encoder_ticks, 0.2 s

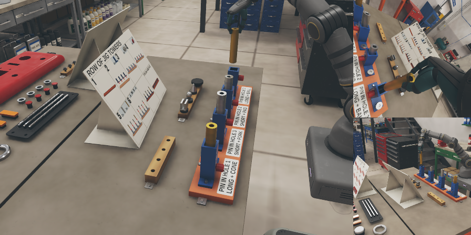R joints 18 33 -45 51 61 96 -77, 483 -238 1168, 0 0 -100, 87 50 0, 13, tips 15 22 105, 15 56 105, 6 38 52. Torso joints 532. Base. Camera 377 917 1521, 23 -81 -54, -96 -27 0
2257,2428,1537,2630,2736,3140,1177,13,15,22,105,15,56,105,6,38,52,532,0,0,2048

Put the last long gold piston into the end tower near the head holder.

2235,2399,1531,2685,2724,3123,1157,0,17,43,97,16,35,98,6,38,52,532,0,0,2048
